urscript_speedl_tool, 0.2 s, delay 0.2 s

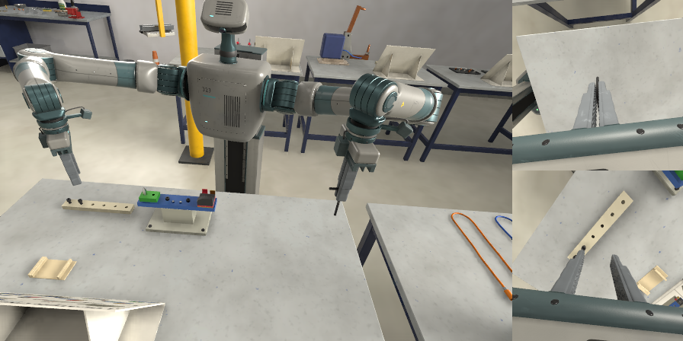R -540 565 693, 0 100 0, 51 0 -86, 48. L 242 444 522, 0 100 0, 0 0 -100, 5. Base. Camera 724, 4 59 81, 100 -6 0

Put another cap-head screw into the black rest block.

speedl(in_tool([0.005, 0.004, -0.003, 0.00, 0.00, 0.00]), a=5) # right
rq_move(160) # right
speedl(in_tool([0.007, 0.001, 0.003, 0.00, 0.00, 0.00]), a=5) # left
rq_move(255) # left
set_base([0.001, -0.008, -0.04])
